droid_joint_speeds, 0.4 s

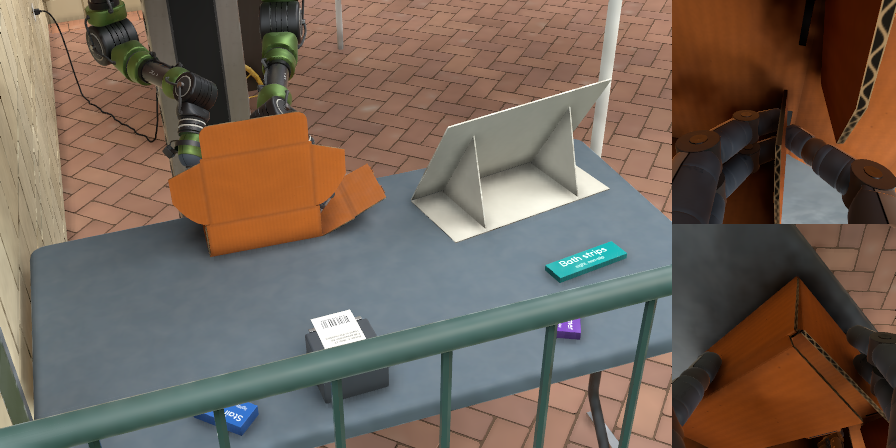R joints -26 -5 97 -40 -63 -101, 505 -85 809, 25 13 -96, -77 63 -11, 96, tips 0 -56 147, 12 54 149, -12 59 148. L joints -18 17 66 -40 -84 -62, 598 129 773, 25 -5 -97, 1 100 -5, 0, tips 0 7 143, 12 -8 146, -12 -6 146. Torso joints 675. Base. Camera 2211 -246 1876, -80 21 -57, 29 96 -5

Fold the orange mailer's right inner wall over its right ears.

[0.33, -0.20, 0.20, 0.41, 0.39, -0.68, 0.83, 0.000, 0.058, -0.024, 0.000, -0.057, -0.013, 0.000, -0.054, -0.015, 0.00, 0.02, -0.06, 0.00, 0.03, 0.02, 1.00, 0.000, 0.000, 0.000, 0.000, 0.000, 0.000, 0.000, 0.000, 0.000, 0.000, 0.000, 0.000, 0.000]
